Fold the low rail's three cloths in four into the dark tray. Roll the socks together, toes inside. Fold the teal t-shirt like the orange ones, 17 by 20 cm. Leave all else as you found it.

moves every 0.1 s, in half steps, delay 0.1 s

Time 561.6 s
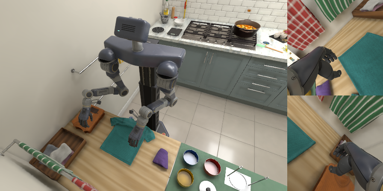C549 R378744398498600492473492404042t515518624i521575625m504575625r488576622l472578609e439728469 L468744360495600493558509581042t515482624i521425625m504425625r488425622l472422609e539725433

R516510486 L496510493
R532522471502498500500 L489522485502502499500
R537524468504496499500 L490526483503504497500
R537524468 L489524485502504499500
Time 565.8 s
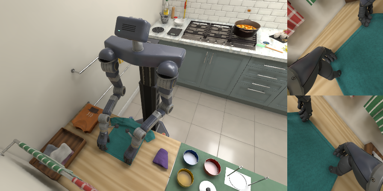C549 R410778367500600500481500402042t515518624i521575625m504575625r488576622l472578609e433728468 L457778344500600500566500575042t515481624i521425625m504425625r488425622l472422609e529728419

Rm500500501
hold
R501500502 L501500502
Ri500501500
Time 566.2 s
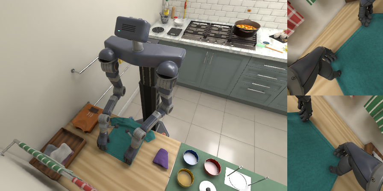C549 R410778367500600500481500402041t515518624i521575625m504574625r488576622l472578609e432728468 L457778343500600500566500575042t515482624i521425625m504425625r488425622l472422609e529729418

hold
R500500500 Lm500499501
R499500498 L499502496
R496500493 L496502491
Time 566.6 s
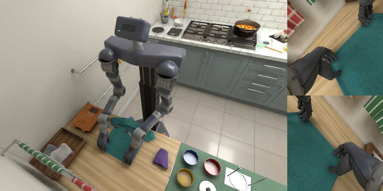C549 R410777366500600500481500402041t515519624i521575625m504575626r488576622l472578609e433728468 L457778344500600500566500575042t515481624i521425625m504425625r488425622l472422609e529728419

R494500490 L495502488
R495502488 L495502488i501499500
R495500488m499501500 L496502491
R494500490m499502500 L496502491
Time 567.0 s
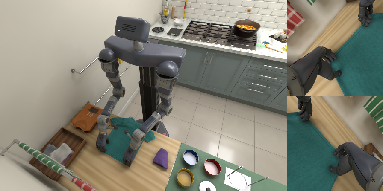C549 R409778364500600500481500402041t515519624i521575625m504574625r488576622l472578609e432728465 L456778341500600500566500575042t515482624i521425625m504425625r488425622l472422609e527729416

R496502491 L495502488
R496500491t501500501 L495502488i500499501
R494500490 L496502491i499499501
R494502490m501501500 L496502491m501498500
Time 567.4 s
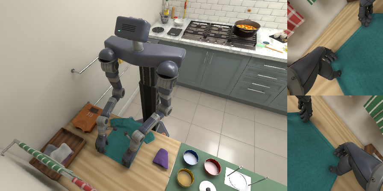C549 R407778362500600500481500402042t515518625i521575625m503575625r488576622l472578609e431729463 L454778339500600500566500575042t515482625i522425626m504425626r488425622l472422609e526729414

R496502491t500501500 L497504489
R495502488 L495504488i500499500m500498500
R495502488t499502499 L495504488
R494500490 L494504490
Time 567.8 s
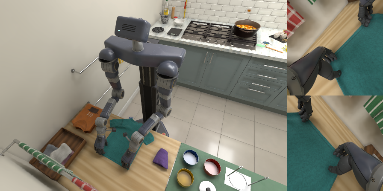C549 R406777359500600500481500402043t516518625i521575625m504576625r488576622l472578609e430729460 L453778336500600500566500575042t515482624i521426626m504424625r488425622l472422609e524729412

R494500490t499502499 L496502491t501499500i500498500
R494500490m500501501 L496502491m500499500
R496500491 L497504489t500499499
R496500491m500500501 L497504489i500498499
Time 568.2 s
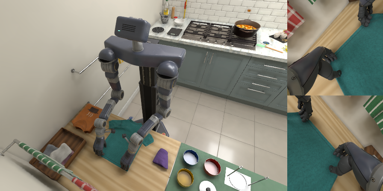C549 R405778357500600500481500402041t515519624i521575625m504576625r488576622l472578609e430729457 L452778334500600500566500575042t516482624i521425626m504424625r488425622l472422609e523729410

R495500488 L496502491m499500500
R496500491 L496502491t500499500i500498500
Rt500499500 Lt500498500i500500501r500504500l500505500
R500500500m499501500 Lt500492499i500504500m500501500
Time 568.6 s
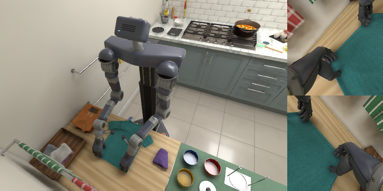C549 R404777355500600500481500402040t515519624i521575625m504575626r488576622l472578609e429729455 L451778331500600500566500575042t515481624i521424625m503425625r488425622l472423609e522728408

Rm499502500 Lt501486498i500507499m501503500r500504500
Lt501489499i500507499l500502500
Lt500496500i500504500m500503500r500503500l500503500
Rm500501500 Lt499501501m500503500r500504500l500504500
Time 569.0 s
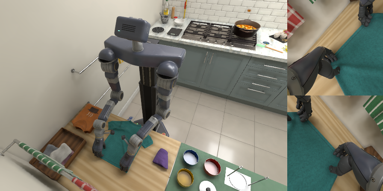C549 R404778354500600500481500402041t515519624i521575625m503575625r488576622l472578609e429729455 L451778331500600500566500575026t516469622i521431624m504427625r488429622l472428609e522728407

Lt499503501r500504500
Lr500503500l500503500
Rm501501500 Lt500502500r500503500
Lt500502500l500502500
Lt500503501
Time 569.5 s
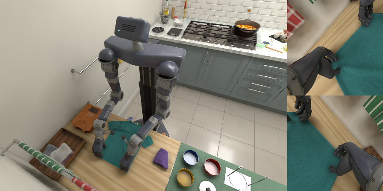C549 R404778354500600500481500402042t515519624i521575625m504576625r488576622l472578609e429729455 L451778331500600500566500575027t515472623i521431625m504430625r488435622l472433609e522728407

Rt500504500i500495500m500496500r500495500l500496500 L500500502t500500501i500501500m500501500
R501492502 L501492502t500495499i500503500m500502500
R500482502t500504500i500495500m500495500r500495500l500496500 L501484502t500493498i500504499m500503500
R500478502t500504500m500499500r500496500l500495500 L500478500t500496499i500503500r500501500l500501500
R500478500t501515497i500493498m500497499r500496500l500494500 L500476500t500507502i500497501m500499501r500494500l500495500
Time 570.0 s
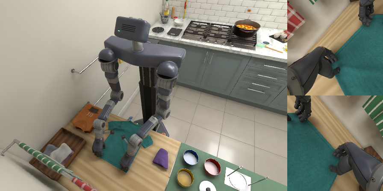C549 R404776355500600500481500402034t515522624i521570625m504572625r488571622l472574609e429729455 L451776332500600500566500575021t515469623i521434625m504432625r488436622l472433609e522728407

R500478500t500501500i500499500m500498500r500501500l500499500 L500476502
R500484502t500505499i500497500m500497500r500499500l500499500 L500482502
R501492502t500493502i500503501m500500501r500502500l500503500 Lt500502500m500499500
Rt500495501
